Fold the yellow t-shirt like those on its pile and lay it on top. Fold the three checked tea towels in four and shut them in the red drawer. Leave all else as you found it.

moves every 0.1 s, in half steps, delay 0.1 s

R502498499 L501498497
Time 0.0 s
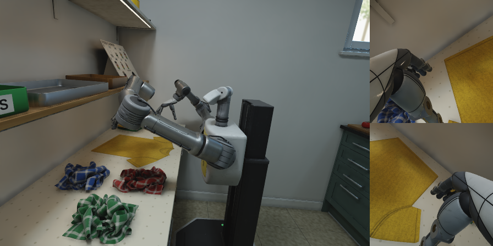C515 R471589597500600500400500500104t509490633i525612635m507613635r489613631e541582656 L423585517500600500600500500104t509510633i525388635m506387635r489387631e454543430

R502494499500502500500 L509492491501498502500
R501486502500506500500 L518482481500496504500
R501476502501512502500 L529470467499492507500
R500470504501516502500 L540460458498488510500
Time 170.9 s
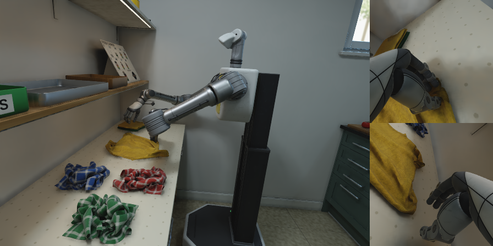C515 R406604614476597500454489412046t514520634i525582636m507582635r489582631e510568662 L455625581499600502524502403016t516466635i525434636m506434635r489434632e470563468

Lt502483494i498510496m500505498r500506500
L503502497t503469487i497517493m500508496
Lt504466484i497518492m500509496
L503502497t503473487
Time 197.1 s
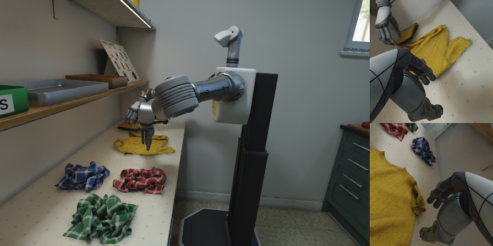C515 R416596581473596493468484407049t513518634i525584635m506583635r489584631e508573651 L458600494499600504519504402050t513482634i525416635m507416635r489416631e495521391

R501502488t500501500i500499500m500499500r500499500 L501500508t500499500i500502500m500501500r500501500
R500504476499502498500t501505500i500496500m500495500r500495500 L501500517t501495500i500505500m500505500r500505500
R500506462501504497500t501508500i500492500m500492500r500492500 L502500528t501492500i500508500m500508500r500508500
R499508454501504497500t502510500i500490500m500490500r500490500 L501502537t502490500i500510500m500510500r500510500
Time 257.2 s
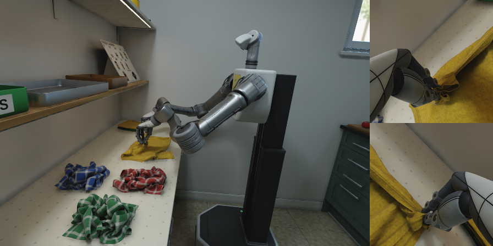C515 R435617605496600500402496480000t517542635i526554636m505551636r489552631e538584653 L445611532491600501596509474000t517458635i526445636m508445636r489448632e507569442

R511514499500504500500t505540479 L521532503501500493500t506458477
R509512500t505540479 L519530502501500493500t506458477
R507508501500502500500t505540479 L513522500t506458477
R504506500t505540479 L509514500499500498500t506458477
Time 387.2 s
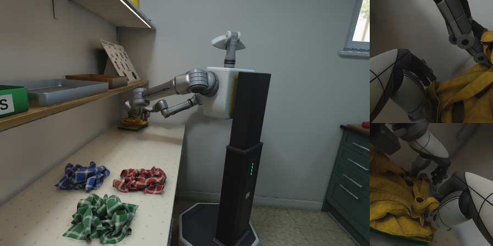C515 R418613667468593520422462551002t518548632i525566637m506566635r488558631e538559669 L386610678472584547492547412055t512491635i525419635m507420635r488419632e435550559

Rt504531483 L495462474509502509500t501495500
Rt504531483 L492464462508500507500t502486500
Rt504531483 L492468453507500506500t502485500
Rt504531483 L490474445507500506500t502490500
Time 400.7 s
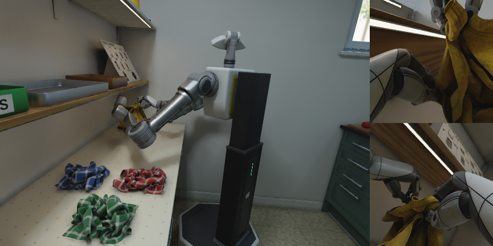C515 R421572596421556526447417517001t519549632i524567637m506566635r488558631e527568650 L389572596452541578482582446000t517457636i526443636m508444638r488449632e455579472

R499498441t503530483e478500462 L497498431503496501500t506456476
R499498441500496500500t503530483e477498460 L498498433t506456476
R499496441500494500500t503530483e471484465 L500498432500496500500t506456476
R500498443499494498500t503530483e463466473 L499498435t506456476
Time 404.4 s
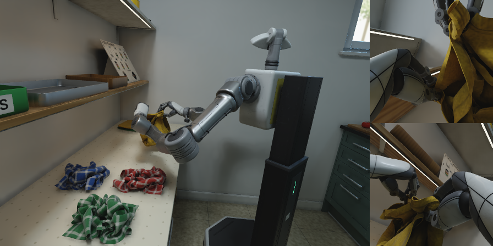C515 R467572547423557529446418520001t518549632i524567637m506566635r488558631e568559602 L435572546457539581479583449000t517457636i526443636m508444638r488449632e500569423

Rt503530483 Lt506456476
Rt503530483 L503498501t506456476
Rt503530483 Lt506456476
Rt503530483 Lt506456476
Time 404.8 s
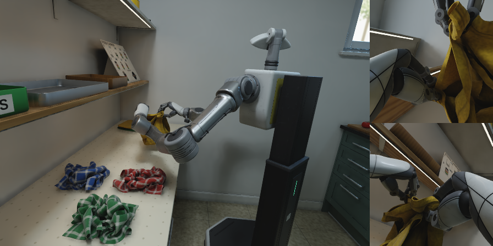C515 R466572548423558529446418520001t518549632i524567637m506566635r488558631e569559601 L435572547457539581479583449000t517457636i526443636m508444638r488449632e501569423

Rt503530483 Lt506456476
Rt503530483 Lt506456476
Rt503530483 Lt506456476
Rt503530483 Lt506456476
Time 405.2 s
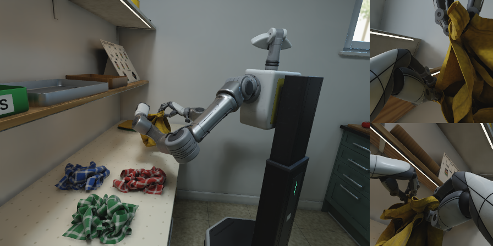C515 R467572547423557529446418520001t518549632i524567637m506566635r488558631e569559601 L436572547457539581479583449000t517457636i526443636m508444638r488449632e501569423

Rt503530483 Lt506456476
Rt503530483 Lt506456476
Rt503530483 Lt506456476
Rt503530483 Lt506456476
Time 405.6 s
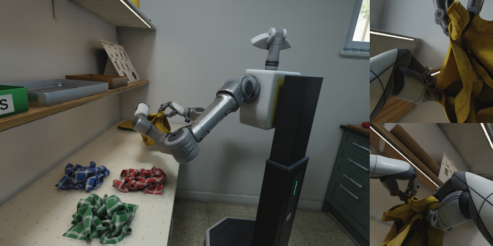C515 R467572547423557529446418520001t518549632i524567637m506566635r488558631e569559601 L436572547457539581478583449000t517457636i526443636m508444638r488449632e501569423

R503504501499500498500t503530483 L503504501497498499500t506456476
R502514504498500495500t503530483e496492500 L503512503494498496500t506456476
R501524506496500491500t503530483e491480504 L503524507488496492500t506456476
R500532509497500488500t503530483e494482507 L501532511484494490500t506456476
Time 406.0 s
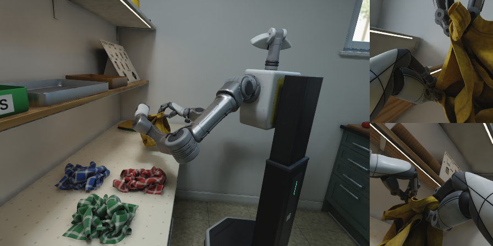C515 R467574548425559528445419521001t518549632i524567637m506566635r488558631e569558601 L436574547457541580480582447000t517457636i526443636m508444638r488449632e501569423

R500538513495498485500t504530483 L500536513481492487500t506456476
R499540516494498483500t504530483 L501538517478492486500t506456476
R500540520494498483500t504530483e502496510 L501540522480492485500t506456476
R501540522494498481500t504530483e502488514 L500538524481494487500t506456476
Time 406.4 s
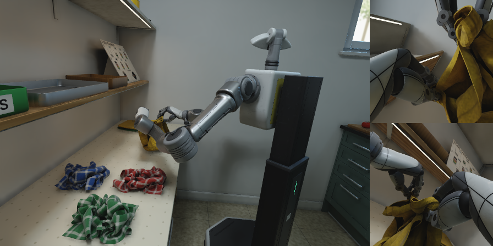C515 R466583550431568526436427523001t518549632i524567637m506566635r488558631e569557603 L435583550458556571491576435000t517457636i526444636m508444638r488449632e499569425

R499538527494498481500t504530483e506490517 L500538529483494486500t506456477
R499536531494496481500t504530483e509494520 L500536533483494486500t506456477
R500534538494496481500t504530483e511494524 L500536539483494486500t506456477
R499534540494496481500t504530483e511494524 L499534542483494486500t506456476
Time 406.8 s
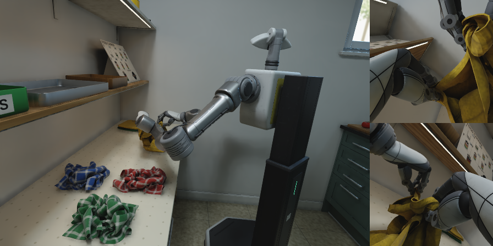C515 R466592556441578521426437525001t518549632i524567637m506566635r488558631e570555607 L434592556461569561502567426000t517457636i526444636m508444638r488449632e495570430

R498534543494496481500t504530483e511492524 L500534544483494486500t506456477
R498532543494496481500t504530483e510490522 L500534544483494486500t506456477
R498530545494496481500t504531483e510488522 L498532545483496486500t506456477
R500530544494496481500t504531483e506486519 L498530545483496486500t506456477
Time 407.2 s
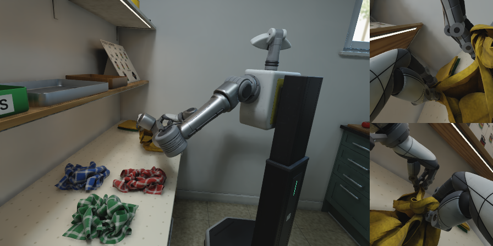C515 R465601565453587516417450525001t518549632i524567637m506566635r488558631e573554612 L434601565467580550512556418000t517457636i526444636m508444638r488449632e489572440

R498528545494496481500t504531483 L499528547483494486500t506456477
R498528543494494481500t504531483 L499528547483494486500t506456477
R498526543495492480500t504531483 L499526547481494487500t506456477
R498526543495492480500t504531482 L497526547481494487500t506456477
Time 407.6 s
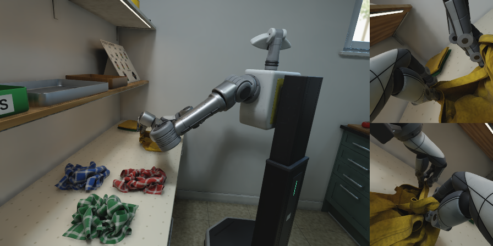C515 R465608574465593510410464524001t518548632i524566637m506566635r488558631e574551617 L433609575475589538521543412000t517457636i526444636m508444638r488449632e483571452

R497524546495494480500t504531482 L497524547481494487500t506456477
R497522547495494480500t504531482e491470504 L498524549481494487500t506456477
R498518545496494482500t504531482e487468501 L497520547483496488500t506456477
R499516540495496485500t504531483e488474497 L499516542484496490500t506456477
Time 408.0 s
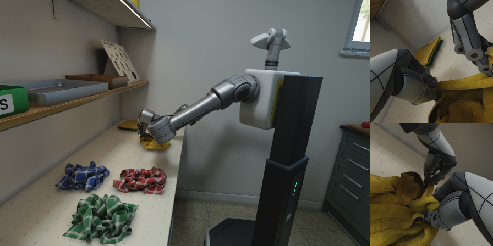C515 R464614584480598505404479520001t518549632i524566637m506566635r488558631e574545619 L432616585483596523528527408000t517457636i526444636m508444638r488449632e477569467

R499510531497496488500t504531482 L500510533488496492500t506456477
R501508522499496492500t504531482 L500506524491498495500t506456477
R501502513t504531483 L501502513494498496500t506456477
Rt504531483 Lt506456477
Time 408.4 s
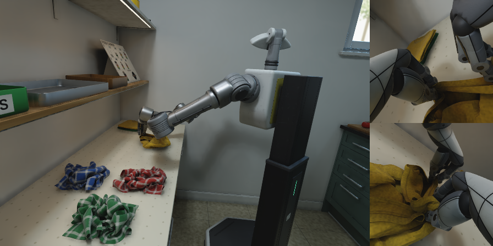C515 R463618591489599502402489518001t518549632i524566637m506566635r488558631e572541619 L432620592489598514532517407000t517458636i526444636m508444638r488449632e475567479

Rt504531483 Lt506456477
Rt504531483 Lt506456477
Rt504531482 L502498499t506456477
Rt504531482 Lt506456477
Rt504531482 Lt506456477
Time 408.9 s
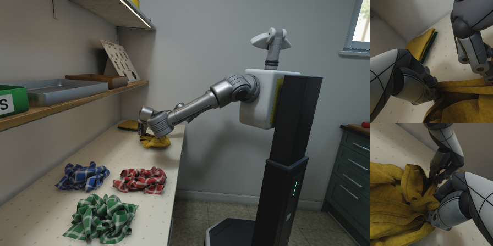C515 R463618591489599502402489518001t518549632i524566637m506566635r488558631e572541619 L432620593490599513533515407000t517458636i526444636m508444638r488449632e475567480

Rt504531483 L502498499t506456477
Rt504531483 Lt506456477
Rt504531482 L502498499t506456477
Rt504531482 Lt506456477
Rt504531482 Lt506456477
Rt503529484i497472488m500491496 Lt506458478i494521489m498516491r500499500
Rt500513492i499484493m500499498r500508501 Lt503474488i497509495m499505495r500491501
Rt497487500i501504498m500510500r500513501 Lt499502497i500487501m500489498r500478502
Rt495473502i502514499m500516501r500517500 Lt497519499i499482500m501483499r500479500
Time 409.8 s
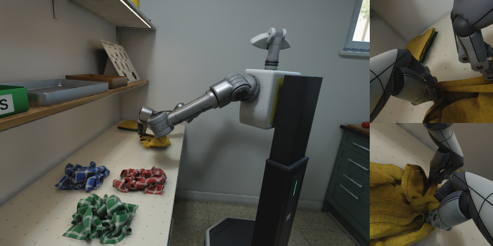C515 R463618592489599502402489518002t518548632i523567637m506565634r488560631e572541619 L431620593490599513533515407000t517457636i526443636m505445637r488446632e475567480

Rt495471502i500517499m500515501 Lt497522499i499481499m500480499
Ri500512500m500508501r500511499 Lt497517500i499489499m500487500r500493498
Rt499493500i500504500m500502500r500507500 Lt499505500m500494500
Rt500500501
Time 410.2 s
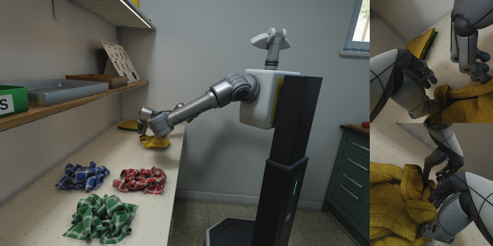C515 R463618592489599502402489517046t514520634i525582635m506582635r488577631e572541619 L431620593490599513533515407035t514475634i525423635m506424635r488425632e475567480

Rt500502500i500499500 Li500501500
Lm500501500
hold
hold
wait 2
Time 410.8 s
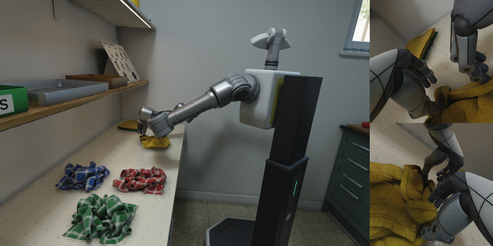C515 R463618591489599502402489517045t514520634i525582635m506582635r488582631e572541619 L431620593490599513533515407036t514476634i525424635m506424635r488423631e475567480

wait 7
L504496500
hold
hold
R504486500i500499500r500499500 L504488498t500501500i500499500m500499500r500498500
R504474500499498498500r500497500 L501476497t500502500i500498500m500498500
R504462500t501510499i500494499m500497500r500495500 L498464496
R506454499500496500500t502521496i499488498m500494499 L498458495503500501500t500501500
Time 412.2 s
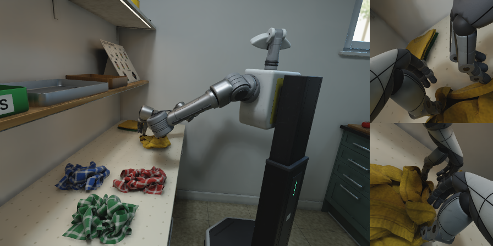C515 R463616592490599502402489517045t514520634i525581635m506582635r488581631e572539620 L431618592490599513533515407037t514476634i525423635m506423635r488422631e474566479

R509454500500492500500t500500501i500499500m500498500r500501500 L496454491502500504500
R512458503500488500500r500502500e500456515 L492456488500498504500
R515462504500482500500t498489502m500501501e503454516 L488458483501494508500
R520466504499478498500e506460517 L484460479501492511500
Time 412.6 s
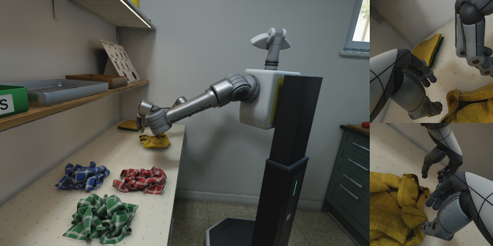C515 R464607592489599501401489511035t515526634i524577635m506579635r488579631e573531623 L430609591488598514533517407039t514477634i525422635m506422635r488421631e472562477

R523472503499480498500e510466517 L482464475501494511500
R525478502500482500500 L480472476501496511500
R521484502500486500500 L482478480501496508500
R516492501500490500500 L489486485500496504500
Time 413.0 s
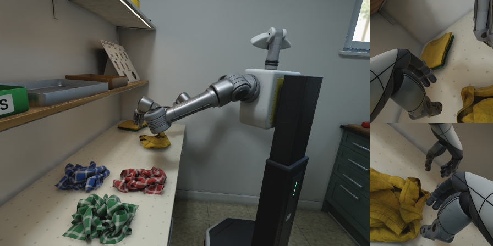C515 R468601592490599500401490497040t514523634i525579635m506579636r488579631e576523628 L425601586480597514536520409039t514477634i525422635m506422635r488421631e472560472

R509496500 L494492492499498503500
hold
hold
hold
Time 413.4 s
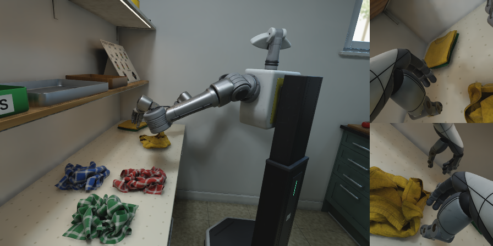C515 R470600593490599500401490492040t514523634i525579635m506579636r488579631e577522630 L423600584477597513537521409039t514477634i525422635m506422635r488421631e472560471

R499500489499500498500t500503500i500498500m500497500r500497500 L509502496497504499500t500502500i500497500m500497500r500497500
R495502478498502496500t501505500i500496500m500495500r500495500 L515508493496508495500t499505500i500495500m500495500r500494500
R487504466500504496500t501505500i500496500m500495500r500495500 L516514491494510492500m500495500
R483506462502506495500t500501500i500499500m500499500 L517520488491514491500
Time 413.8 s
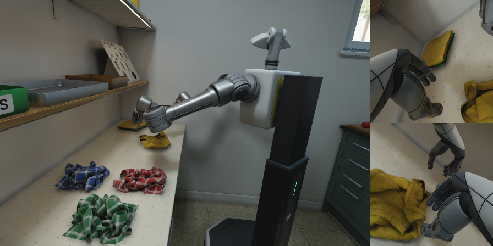C515 R469601590492600499401492493033t515526634i525576635m506575636r488576631e575521628 L424602583480597512534518408046t514480634i525418635m506418635r488417631e471559470

R482510464501508493500t500507498i500497499m500498499 L517524490489516490500
R485514467499508494500t500501500i500499500m500499500r500499500 L517526490488516488500
R490516478500506496500t500502500m500499500 L513530494491514489500
R494518487500506496500t500507499i500496500m500497500 L510532498493512490500
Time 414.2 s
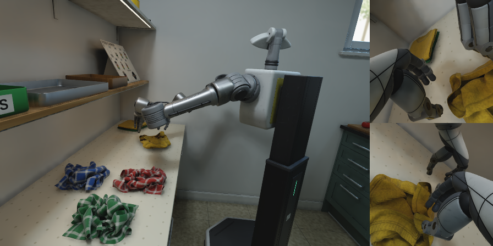C515 R465604582497600499400497498027t515530634i525574635m506573635r488573631e569522620 L428608580489599506524508403049t513482634i525417635m506416635r488416631e469554470

R499522494t500499500i500500501m500499500 L506536499494506492500
R502524495i500499500m500501500e491516484 L504536500496502495500
R502524499i500501500 L505534502498500496500
R502522499m500501500 L504530500
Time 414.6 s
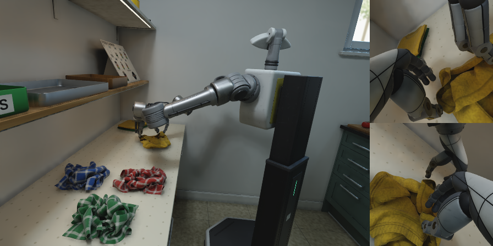C515 R464609581499600499400499500026t515530634i525572635m506572635r488573631e566525616 L428616580494600503520504402049t513482634i525417635m506416635r488416631e469555473

R504518498 L504524500499500498500
R504514498 L502516499
L502506499
hold
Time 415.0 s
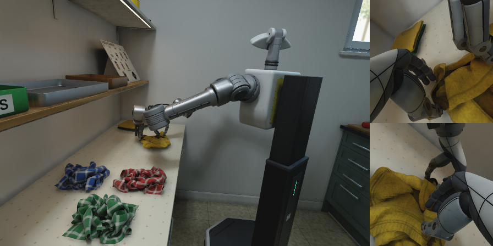C515 R464613581499600499400499500028t515529634i525573635m506573635r488573631e566529615 L429621580496600502520503402049t513482634i525417635m506416635r488416631e470558475

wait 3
R504498500
hold
hold
R504500500i500499500m500498500r500498500 L504500498t501497500i500501500m500502500r500501500
R504502500t501504500i500496500m500495500r500495500 Lt501493500i500504500m500505500r500505500
R504502498m500495500r500495500 L503500501t501494500
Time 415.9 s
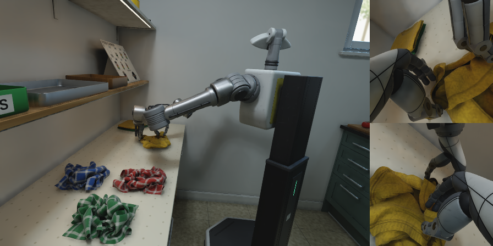C515 R464613581498600499400498500028t515529634i525572635m506573635r488573631e566529615 L429622580496600502520503402049t513482634i525417635m506416635r488416631e470558475

R504502498i500495500m500495500r500495500 L503498501t501495500i500504500m500505500r500505500
Rt500503501i500495500m500495500r500495500 Lt501496500i500504500m500505500r500505500
Ri500495500m500495500r500495500 Li500504500m500505500
Rt501503500i500495500m500495500r500495500 Lt501496500i500504500m500505500r500504500
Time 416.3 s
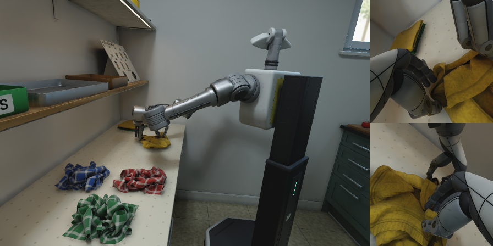C515 R464614581498600499400498500017t516533634i525567635m506566635r488566631e566530615 L429622580496600502520503402036t514475634i525422635m506423635r488422631e470558475

Rt501505500i500495500m500495500r500495500 Lt501496500i500504500m500505500r500504500
Rt501506500i500495500m500495500r500494500 Li500504500m500505500r500504500
Ri500495500m500495500r500494500 Lt501496500i500504500m500505500r500504500
Rt501505500i500495500m500495500r500494500 Lt501496500i500504500m500505500r500504500
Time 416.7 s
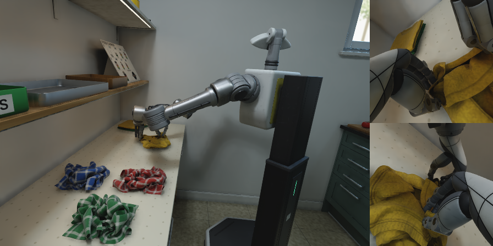C515 R464614581498600499400498500006t516538635i525560636m506560636r488560632e566530615 L429622580496600502520503402025t515470634i525427635m506430635r488427631e470558475

Rt501505500i500494500m500495500r500494500 Li500504500m500505500r500504500
Rt501505500i500494499m500494500 Lt501496500i500504500m500505500r500504500
Rt501506500i500494499 Lt501496500i500504500m500505500r500504500
Ri500497499m500498499 Lt501496500i500504500m500505500r500504500
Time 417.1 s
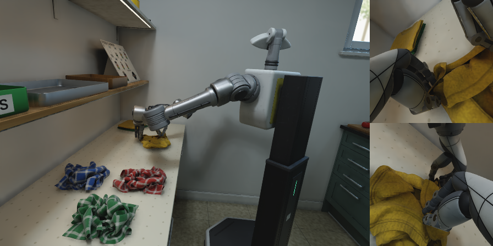C515 R464614581498600499400498500000t517541635i525555636m507555636r488552632e566530615 L429622580496600502520503402016t516466634i525432635m506436635r488432631e470558475

Rt502520493i497490496m499493496 Lt501496500i500504500m500505500r500504500
Rt504535485i494482492m499488494 Lt501496500i500504500m500505500r500504500
Rt506544476i493476488m499485492 Lt501496500i500504500m500505500r500504500
Rt506544476 Lt501496500i500505500m500505500r500505500
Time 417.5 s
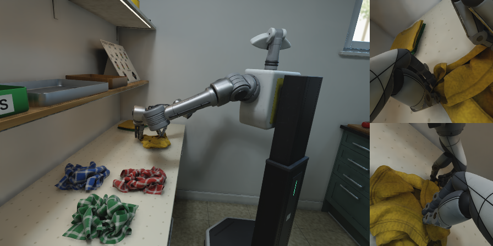C515 R464614581498600499400498500000t517542636i526553635m507553636r488552632e566530615 L429622580496600502520503402005t517461634i525437635m506442636r488437631e470558475

Rt506543477i492479489 Lt501495500i500505500m500506500r500505500
Rt506541478 Li500506500r500505500
Rt505540478 Li500507500r500505500
Rt505540478 Lt501497499i500508499r500505500
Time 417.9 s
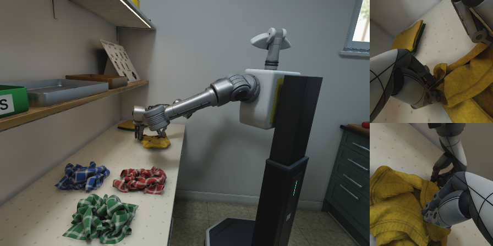C515 R464614581499600499400499500000t518546635i526553635m505551636r488552632e566530615 L429622580496600502520503402001t517461636i525441636m507446637r488443631e470558475

Rt505539478 Lt502488496i498507497m500505497
Rt505539478 Lt503472490i496513494m499509495
Rt505539478 Lt506459481i494520490m499513492
R504492498501498502500t505539478 L504490498502498504500t506456477i495523488m498515491
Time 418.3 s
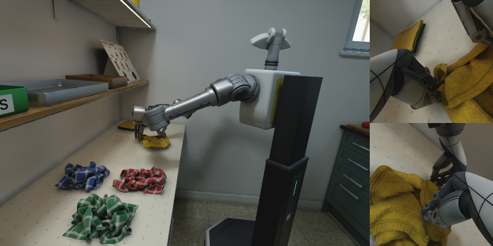C515 R464614581499600499400499500000t518546635i526553635m505551636r488552632e566530615 L429622580496600502520503402000t517461635i525444636m507446637r488448631e470558475

R506484499500496504500t505539478 L504480498505498506500t505460478
R508476499501494506500t505539478 L505468496509498509500t505463479m501505497
R510470498501494511500t505539478 L504458494512496512500t505464480
R511464495501492513500t505539478 L504452494516496515500t505464480
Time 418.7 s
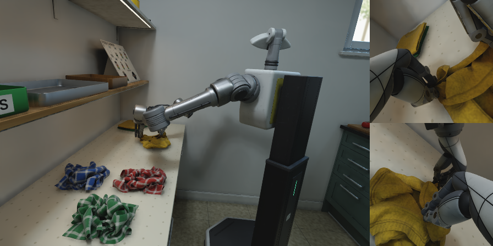C515 R464611581496600500400496498000t518546635i526553635m505551636r488552632e568529617 L428618580492599505521507403000t518453634i526440637m506455632r488449631e471558472

R513462494499490512500t505539478 L503450492517496519500t505465480
R517460494497490512500t505539478 L502450490518496520500t505465480
R520462491498490514500t505539478 L503450488517496519500t504465480
R521462488498490514500t505539478e528504529 L504450485517496519500t504465480
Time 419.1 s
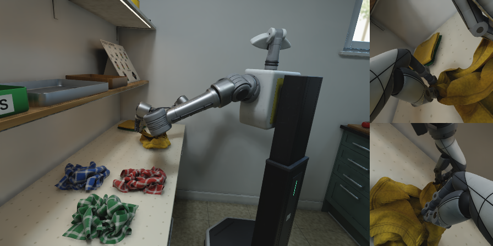C515 R466604580487599499401487491000t518546635i526553635m505551636r488552632e573529624 L428608579479596517523522405000t518453634i526439637m505457631r488449631e473561463

R525462487498490514500t505539478e525504526 L503452483518496520500t504465480
R529462482498488514500t505539478e530508528 L502452481518498520500t504465480
R532462479498488514500t505539478e526512523 L502452479516498521500t504465480
R530466480497490512500t505539478e528512522 L502456479515498519500t504465480
